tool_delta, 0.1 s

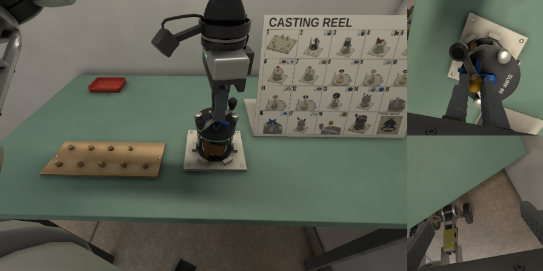R 465 129 121, 0 100 0, 93 0 -37, 110. L 28 204 270, 0 100 0, -13 0 99, 16. Base. Head 22 45. Camera 1204, 0 71 70, 100 0 0

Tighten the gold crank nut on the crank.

R500500500 L501500501500500558484 B500500500
